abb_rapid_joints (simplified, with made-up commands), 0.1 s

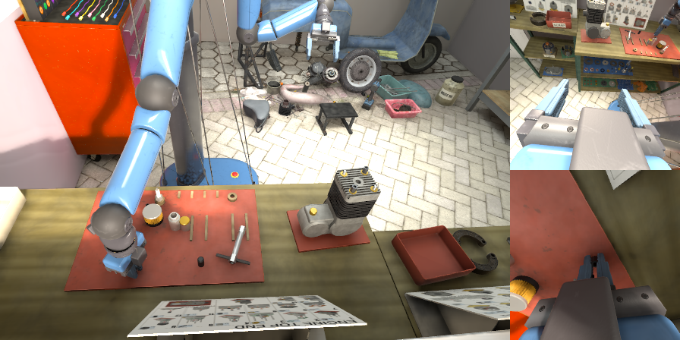R joints 74 35 40 0 -75 -82, 232 -733 25, 0 -1 -100, 15 -99 1, 12. L joints 30 -6 126 63 -111 -68, 408 189 278, 33 -77 -54, -92 -39 0, 94. Torso joints 775. Base. Camera 612 -946 803, -24 65 -72, 90 43 8
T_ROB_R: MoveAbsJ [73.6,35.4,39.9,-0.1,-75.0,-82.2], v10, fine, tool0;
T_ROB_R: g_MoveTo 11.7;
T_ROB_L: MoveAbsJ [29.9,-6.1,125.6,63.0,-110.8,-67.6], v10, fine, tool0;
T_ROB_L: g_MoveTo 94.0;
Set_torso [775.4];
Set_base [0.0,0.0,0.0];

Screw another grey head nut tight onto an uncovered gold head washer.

T_ROB_R: MoveAbsJ [73.6,34.3,43.8,-0.1,-77.7,-82.2], v200, fine, tool0;
T_ROB_R: g_MoveTo 0.0;
T_ROB_L: MoveAbsJ [29.9,-6.1,125.6,63.1,-110.8,-67.7], v10, fine, tool0;
Set_base [-0.1,0.0,0.0];
